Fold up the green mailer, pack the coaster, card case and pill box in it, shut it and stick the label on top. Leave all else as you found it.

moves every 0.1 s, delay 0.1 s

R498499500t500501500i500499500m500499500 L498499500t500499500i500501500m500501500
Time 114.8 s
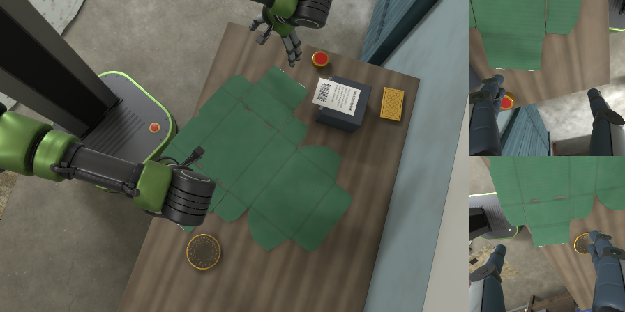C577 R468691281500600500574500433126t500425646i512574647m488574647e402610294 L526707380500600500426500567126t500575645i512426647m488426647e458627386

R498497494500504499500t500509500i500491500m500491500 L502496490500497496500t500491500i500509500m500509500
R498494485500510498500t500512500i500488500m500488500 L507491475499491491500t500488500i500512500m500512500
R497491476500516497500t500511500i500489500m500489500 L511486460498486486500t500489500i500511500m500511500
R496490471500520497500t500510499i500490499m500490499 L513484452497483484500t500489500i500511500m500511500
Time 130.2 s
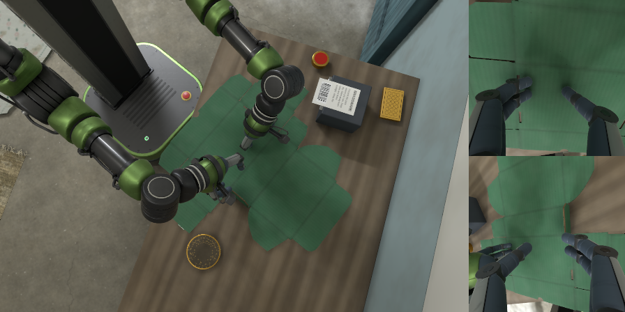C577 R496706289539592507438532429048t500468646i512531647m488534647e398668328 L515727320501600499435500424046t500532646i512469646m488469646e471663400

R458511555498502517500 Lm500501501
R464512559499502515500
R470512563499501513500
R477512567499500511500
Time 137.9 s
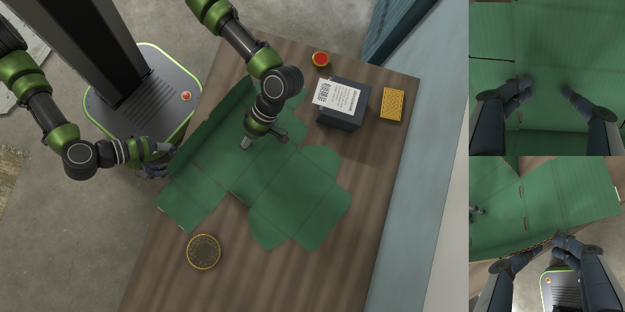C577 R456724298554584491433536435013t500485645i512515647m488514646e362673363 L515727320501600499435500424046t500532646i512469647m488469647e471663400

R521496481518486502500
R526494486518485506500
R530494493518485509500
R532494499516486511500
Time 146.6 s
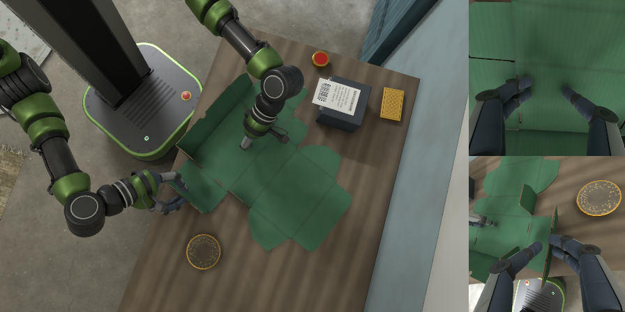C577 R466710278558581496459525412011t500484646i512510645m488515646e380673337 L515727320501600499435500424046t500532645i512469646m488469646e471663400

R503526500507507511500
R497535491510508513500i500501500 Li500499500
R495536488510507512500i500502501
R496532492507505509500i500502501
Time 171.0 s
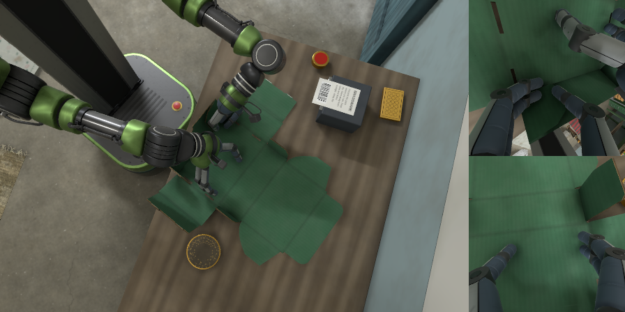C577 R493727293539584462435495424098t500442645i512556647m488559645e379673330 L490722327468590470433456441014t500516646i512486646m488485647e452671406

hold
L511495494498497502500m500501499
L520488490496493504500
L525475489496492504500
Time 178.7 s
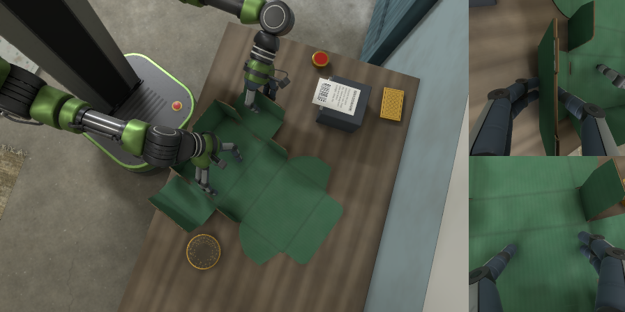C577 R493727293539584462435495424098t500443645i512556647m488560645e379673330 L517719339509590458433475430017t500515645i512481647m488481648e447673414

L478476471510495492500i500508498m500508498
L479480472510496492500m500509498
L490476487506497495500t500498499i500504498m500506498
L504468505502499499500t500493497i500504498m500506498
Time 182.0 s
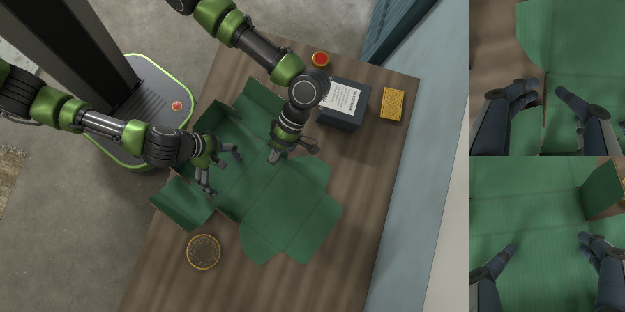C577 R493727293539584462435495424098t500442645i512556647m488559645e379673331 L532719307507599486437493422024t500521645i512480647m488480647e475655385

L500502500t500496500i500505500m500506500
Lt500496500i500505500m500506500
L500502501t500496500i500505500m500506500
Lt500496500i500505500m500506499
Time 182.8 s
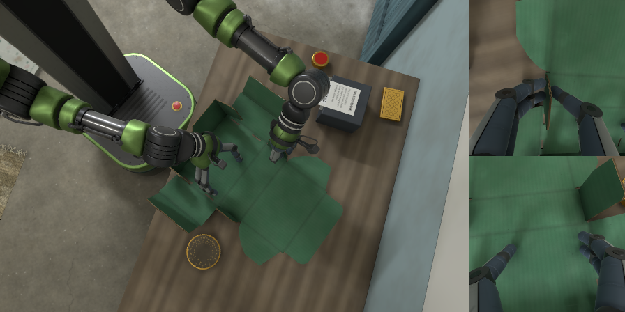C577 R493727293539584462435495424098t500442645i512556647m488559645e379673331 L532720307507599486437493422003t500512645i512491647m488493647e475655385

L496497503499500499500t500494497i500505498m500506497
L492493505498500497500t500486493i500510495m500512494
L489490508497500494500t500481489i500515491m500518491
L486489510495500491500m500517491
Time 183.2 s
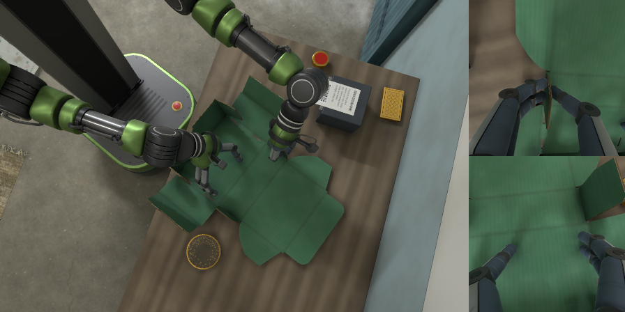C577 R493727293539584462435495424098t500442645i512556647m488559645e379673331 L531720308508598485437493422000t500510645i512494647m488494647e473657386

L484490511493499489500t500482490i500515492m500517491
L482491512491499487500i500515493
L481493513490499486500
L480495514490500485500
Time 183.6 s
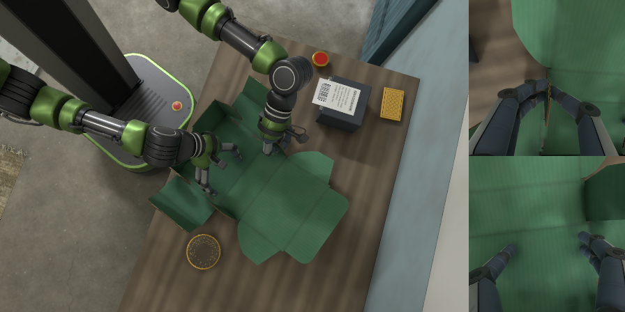C577 R493727293539584462435495424098t500442645i512556647m488559645e379673331 L528716311520596478437495422000t500509644i512494645m488494647e464664394

L480497515490500484500
L479499515489500484500
L479502515489500484500
L480504514490500485500
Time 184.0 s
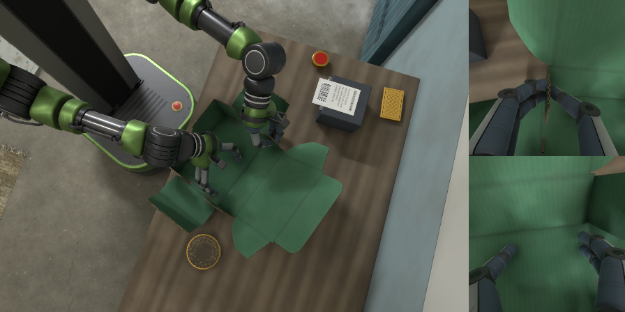C577 R493727293539584462436495424098t500442645i512556647m488559645e379673331 L523714315537587467437497422000t500509644i512494645m488494646e451671405

L481506514492499488500
L482508513494499491500
L483509512496499494500
L485511511498500496500
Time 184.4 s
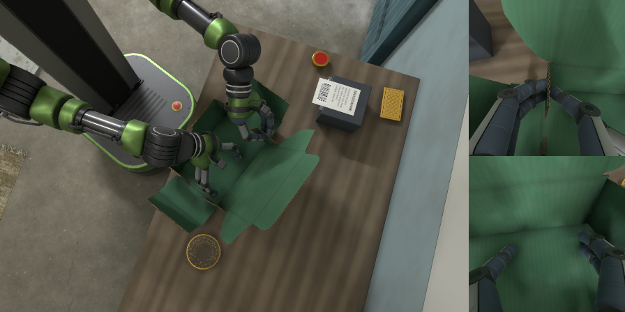C577 R493727293539584462436495424098t500442645i512556647m488559645e379673330 L518715319549577459438499422000t500509644i512494645m488494646e440674415

L487514509499500498500
R497512500 L490516507500500499500i500514494m500518491
R497507500 L493515504
R497501499
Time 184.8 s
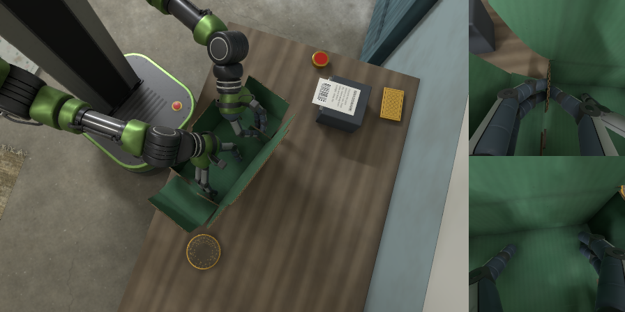C577 R493727293539584462436495424098t500442645i512556647m488559645e379673330 L514717321553573458438500422000t500508644i512494645m488494646e435674419

R497493499
R498485499
R499484498
R500488499t500499500i500501499
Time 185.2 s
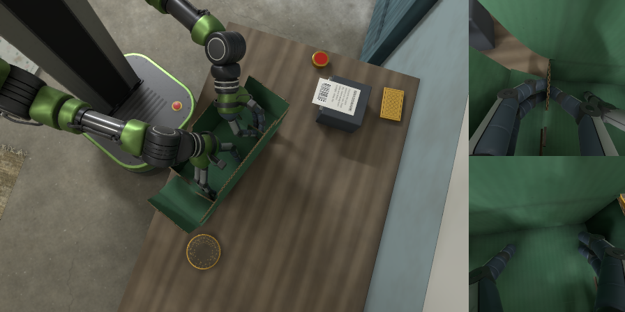C577 R492725293537585462435494424098t500442645i512556647m488557646e379673331 L514718322554573458438500422000t500508643i512494645m488494647e434675420

Rm500501500 Lt500484492m500519490
Ri500501500
hold
hold
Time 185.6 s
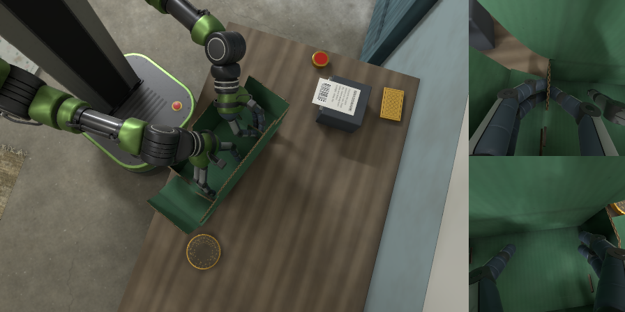C577 R492722293537585461435494424099t500441645i512557646m488557646e379673330 L514718322554573458438500422000t500508643i512494645m488494646e434674420

hold
hold
R500500499
R501501499
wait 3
R492481505t500505500i500496500m500495500 L499507500500500500500
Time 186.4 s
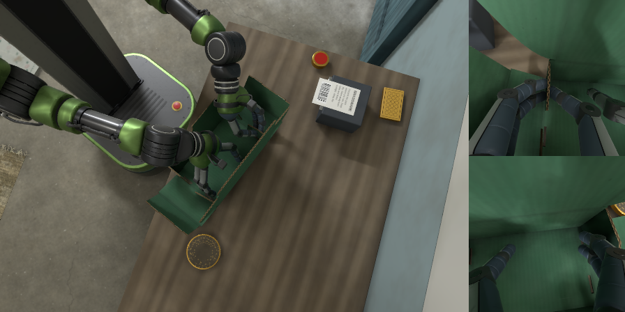C577 R492722292537585461435494424099t500441645i512557647m488558646e379673330 L514718322554573458438500422000t500508643i512494645m488494646e434674420

R483462510t500513500i500488500m500487500 L499508500499500499500
R475452517501501499500t500513500i500488500 L499508501498500498500
R469454522503502498500t500513500i500488500m500487500 L499508501498500497500
R463468530507505497500t500501500i500494500m500495500 L499508501498500497500t500484493m500520489
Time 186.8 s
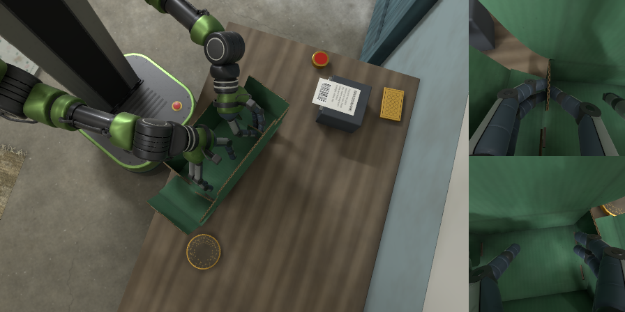C577 R488714295537584462435494424080t500451645i512549647m488548646e375673332 L514719322555571457438500421000t500508643i512494646m488495646e433674421

R458481536511507496500t500507500i500495500m500495500 L499508500498500497500
R454493541514509494500t500504500m500497500 L499508500497500497500
R452500544515511493500t500505500i500495500m500495500 L499508500497500497500
R452504545515511493500t500506500i500495500m500495500 L499508501497500496500
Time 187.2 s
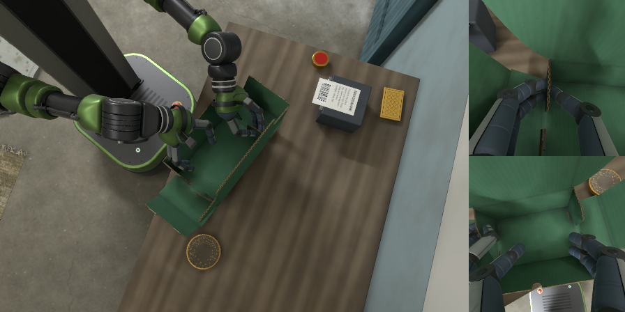C577 R476706305539586467430504428066t500458645i512542647m488541646e361674337 L513719322558567454438500421000t500509644i512494646m488495646e432674422

R455508544515511493500t500514498i500488499m500488499 L500508500498500496500
R467518538512508494500t500503500i500498500m500498500 L500508500498500496500
R481529531509506496500t500497500i500501500m500502500 L500508500498500497500
R498535520t500493501 L500508500497500497500
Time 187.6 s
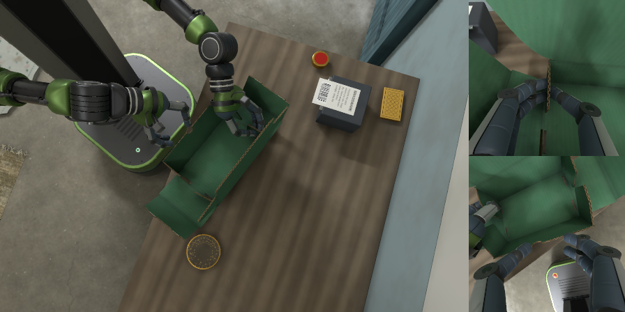C577 R461708320542588477423520439048t500468644i512533646m488533646e341672342 L513719322561563452438500421000t500509644i512494646m488495646e430674424

R510534511 L500508501497500497500
R519523498 L500508501497500497500
R524511489 L500508500497500497500
R525502484 L500507500497500496500
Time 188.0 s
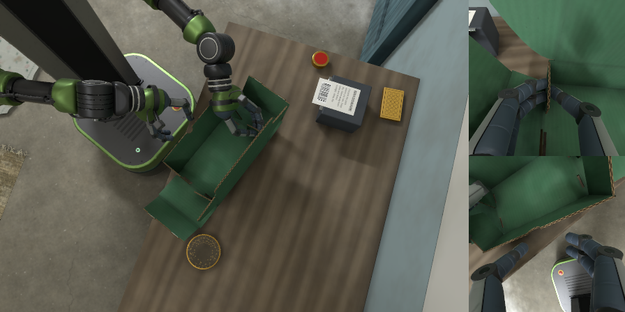C577 R462718325543588479422524442059t500462645i512537647m488537646e340672340 L513719322564559450438500421000t500509644i512494646m488495645e429674425

R523497483 L500507500497500496500
R520495485 L500507500497500496500
R516495488 L500508500497500496500
R511496492t500499500 L499508500496500495500m500518491
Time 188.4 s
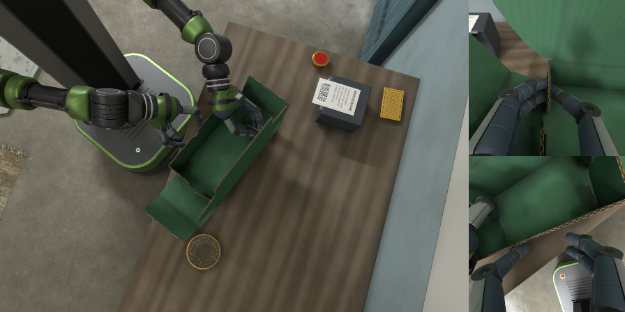C577 R470718320543588479422524442059t500462645i512537646m488538646e348673340 L513719322567554448438500421000t500509644i512494646m488496645e428674426

L499508500495500494500
L499508500494500493500
L499507501494500493500
R501499499t500498500
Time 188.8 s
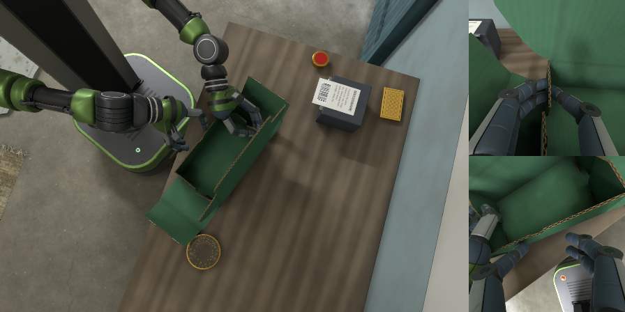C577 R472717318543588479422524442058t500463645i512537646m488538646e351674339 L513720322570546446438500421000t500510644i512494646m488496645e427674427

Rt500497500 L500508501497500496500t500481490i500515493m500514494
hold
hold
hold
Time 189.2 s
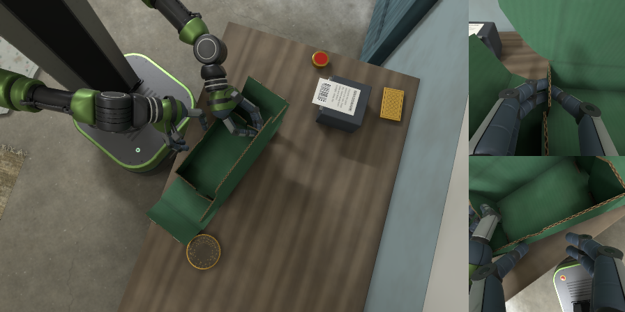C577 R472717318543588479422524442059t500462645i512537646m488538646e351674339 L513719322571544445439500421000t500510644i512495646m488496645e427674427

Rt500497501
hold
L498507499
R494498498499500500500
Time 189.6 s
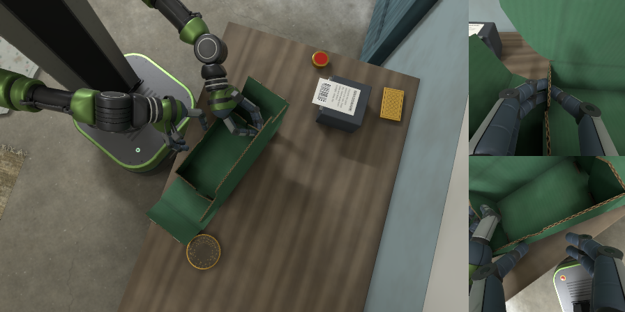C577 R472717318543588479422524442059t500462646i512537646m488538646e351674339 L513719323571544445438500421000t500509644i512495646m488495646e427674427

R483494495498499500500
R477484487495497500500t500497500
R479471477490495501500t500501499
R487463467486493501500
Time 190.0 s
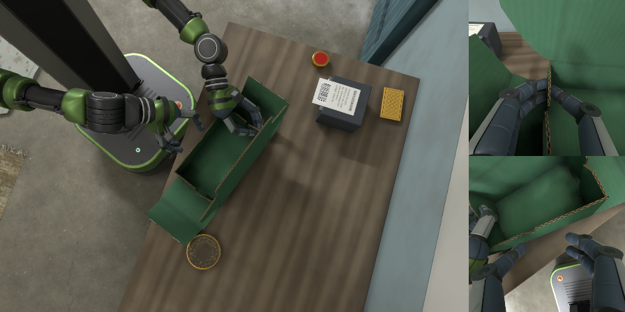C577 R467714315543587477423522440062t500459646i512537646m488538646e348673341 L513719323570544444438500422000t500509644i512495646m488495646e427674427

R497463458484492500500
R506473451485490497500t500501500
R514484446487489494500
R520497445489489493500
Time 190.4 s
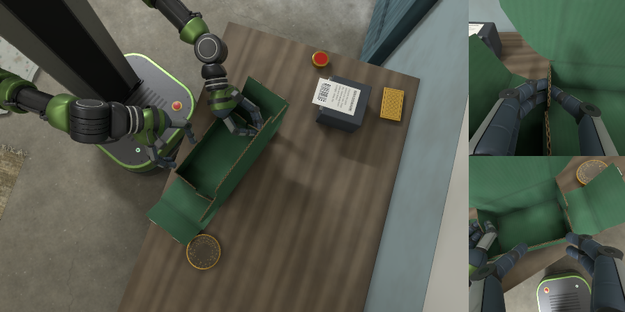C577 R466703302547582468430513430060t500461645i512537646m488538646e349673342 L513719323570544444438500422000t500509644i512495646m488495646e427674427

R523507449491490493500
R523517458494492494500
R522524468496495496500
R520530477
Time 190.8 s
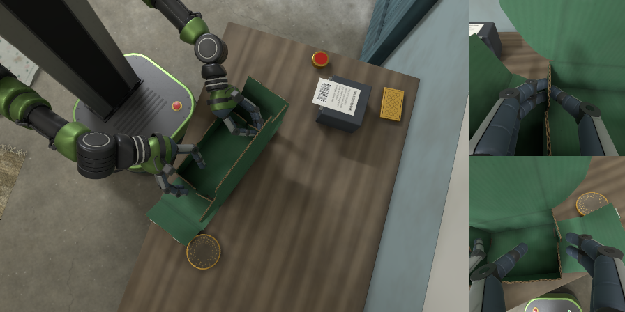C577 R473705287557575466439511421060t500461645i512537646m488538646e359674339 L513719323570544444438500422000t500509644i512495646m488495646e427674427

R519533483
R517529490
R514522496
R512513502
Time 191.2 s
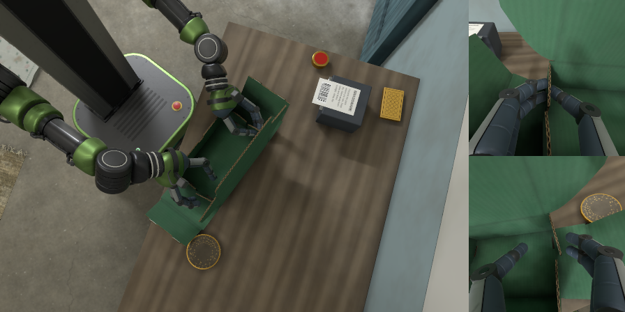C577 R479715281558574466440510421060t500461645i512537646m488538646e365674335 L513719323570544444438500422000t500509644i512495646m488495646e427674427

R510508506
R509504508
R509503509
R505501505
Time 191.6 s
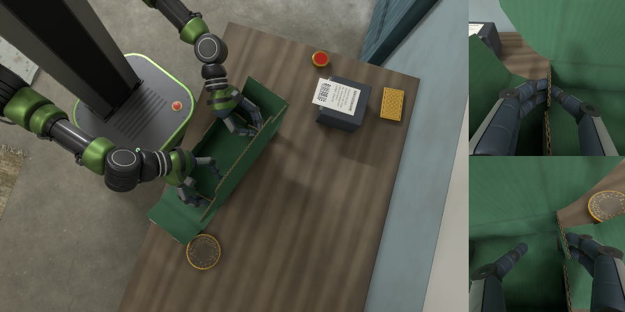C577 R483718283558574466440510421061t500461645i512537646m488540646e367674334 L513719323570544444438500422000t500509644i512495646m488495646e427674427

R499499499m500497500
R493493493501500499500m500496500
R490486492502500499500
R489477494504500499500m500499500
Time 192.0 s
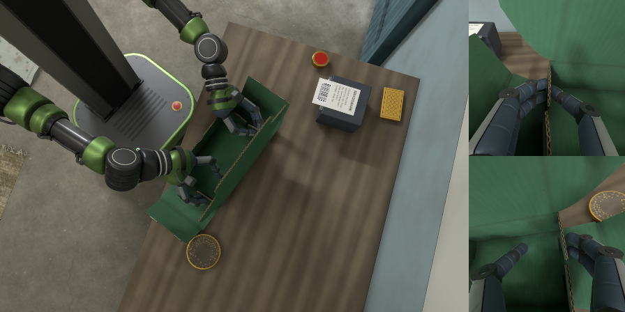C577 R482717283558574466440511421060t500461645i512538647m488538646e367674334 L513719323570544444438500422000t500509644i512495646m488495646e427674427

R489468497505499498500
R489462500507499498500
R490459502507499498500
R492466502506500498500
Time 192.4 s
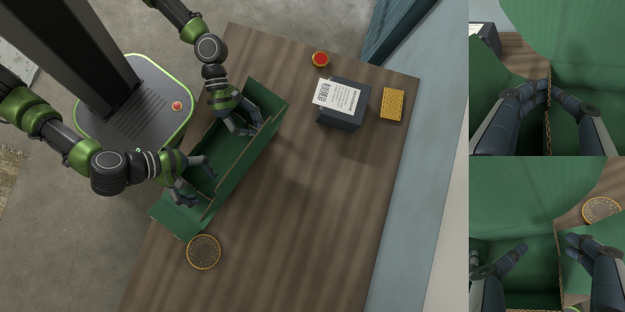C577 R479707282560575471441517421060t500461645i512538647m488537646e365674334 L513719323570544444438500422000t500509644i512495646m488495646e427674427

R495479501
hold
hold
hold
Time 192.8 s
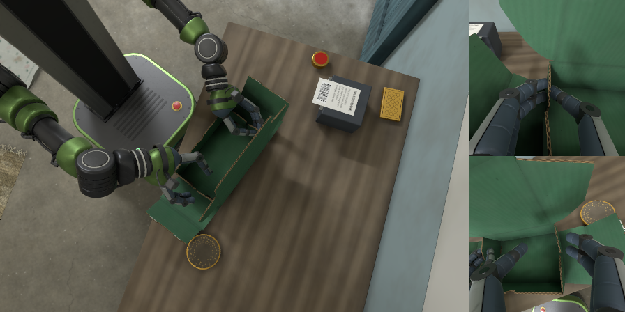C577 R477700283561575474441521422060t500461645i512538647m488537646e365674335 L513719323570544444438500422000t500509644i512495646m488495646e427674427

hold
R486499482504499499500
R473497463507499499500
R462496449510498498500
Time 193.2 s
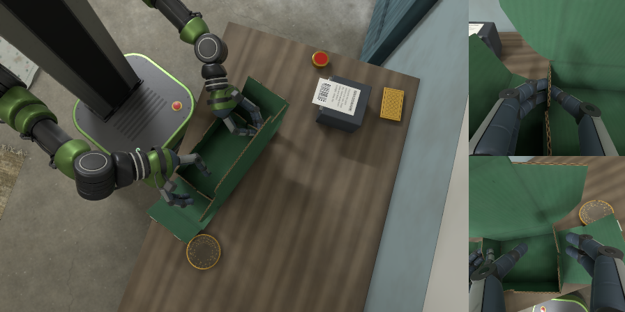C577 R475699281561575476442522422060t500461645i512538647m488537646e365674335 L513719323570544444438500422000t500509644i512495646m488495646e427674427

R459498444511498498500
R462507449511499497500
R468518458511499496500
R479529473509500495500
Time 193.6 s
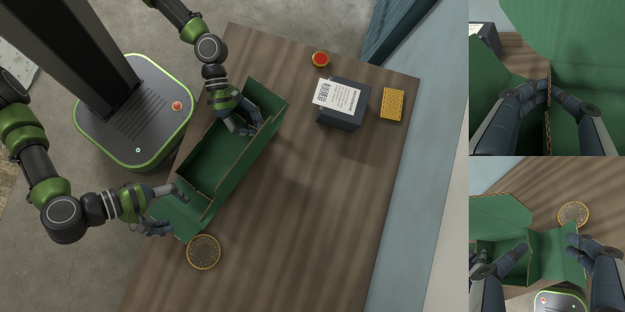C577 R463700264564576486444533424060t500461645i512538647m488537646e368674329 L513719323570544444438500422000t500509644i512495646m488495646e427674427

R489536486508500495500
R500538500
R508535511503500498500
R513526517
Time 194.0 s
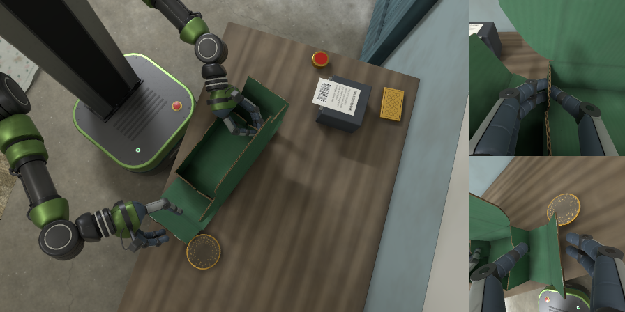C577 R460711260568573492446542427060t500461645i512538647m488537646e369674325 L513719323570544444438500422000t500509644i512495646m488495646e427674427

R515515520500500500500
R515500520498500502500
R514488519496500503500
R515479520494500505500
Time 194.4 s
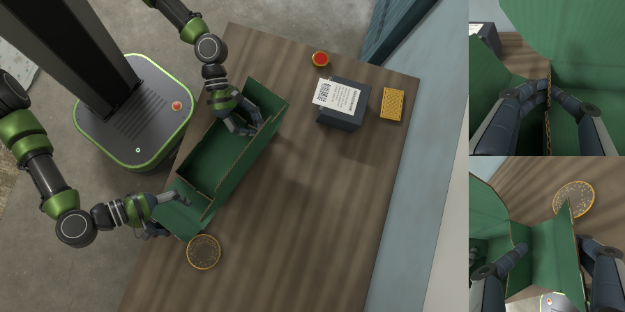C577 R464715266567573492446542427060t500461645i512538647m488537646e368674328 L513719323570544444438500422000t500509644i512495646m488495646e427674427

R517475523492500506500
R520475526490500508500
R522477529488500508500
R523481530488500508500
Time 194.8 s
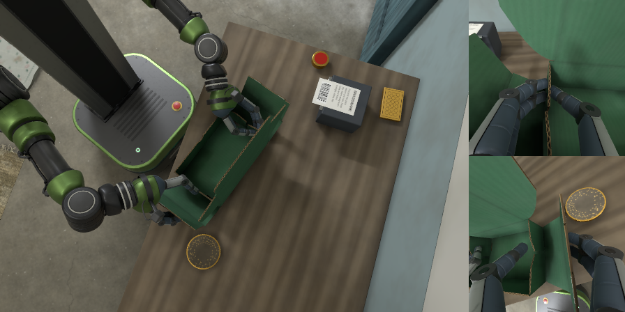C577 R469707273562577485443531424060t500461645i512538647m488538646e367674331 L513720323570544444438500422000t500509644i512495646m488495646e427674427

R523486531489500508500
R523490530490500507500
R520492527491500506500m500498500
R508491511496500503500m500497500
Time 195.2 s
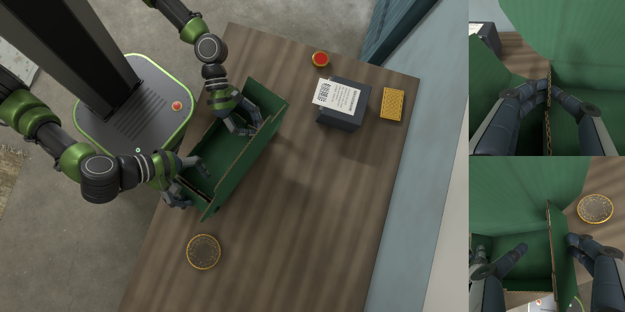C577 R476703283555580475441516421061t500461645i512538647m488540647e367674333 L513720323570544444438500422000t500509644i512495646m488495646e427674427

R495489493501500499500m500496500
R484486478506500496500
R479483471507500495500m500496500
R477480469508500494500
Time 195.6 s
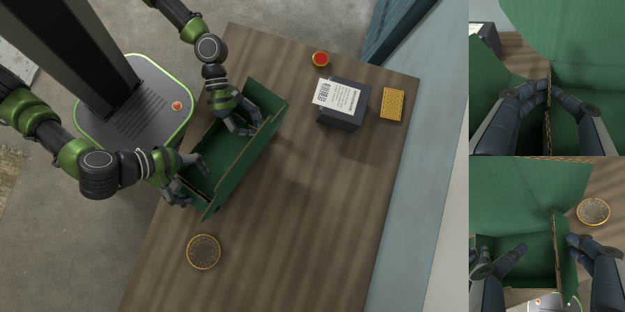C577 R475699281555580475441516421060t500461645i512538647m488538647e367674333 L513720323570544444438499422000t500509644i512495646m488495646e427674427

R477477468508500494500
R477476468507500494500m500499500
R478476469507500495500m500501500
R484483478
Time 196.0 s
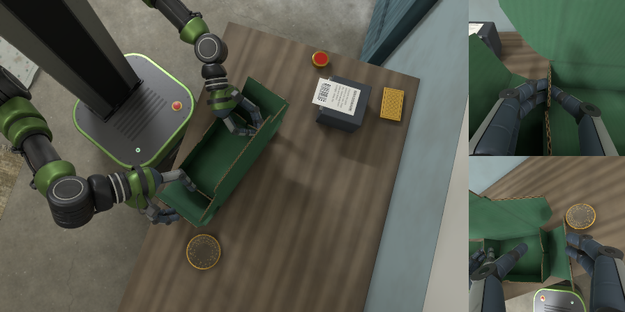C577 R468692271560578482443527423059t500461645i512538647m488536647e368674330 L513720323570544444438499422000t500509644i512495646m488495646e427674427

hold
Rm500501500
hold
hold
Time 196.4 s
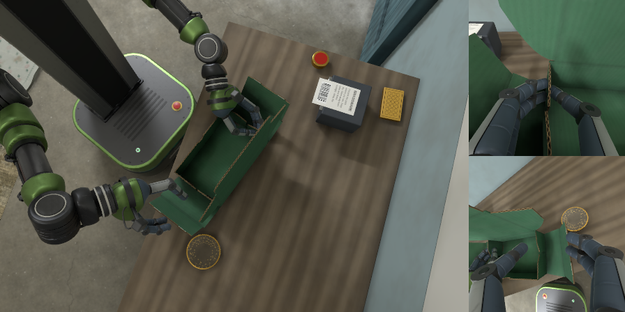C577 R465689267562577485443531424060t500461645i512538647m488537647e369674328 L513720323570544444438500422000t500509644i512495646m488495646e427674427

hold
R493510481501500498500
R486519463502500496500
R481527447503501495500 L499506498
R480530444503501495500
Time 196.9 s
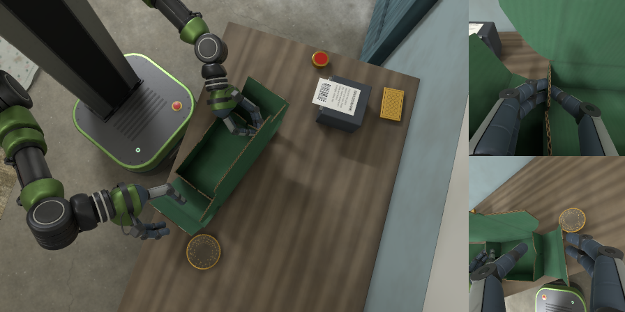C577 R463691263563576485444532424060t500461645i512538647m488537647e370674326 L513720323570544444438499422000t500509644i512495646m488495646e427674427

R484534453504501495500
R490538467505501495500 L499506498497499496500
R497542482506501495500
R503542495506501495500
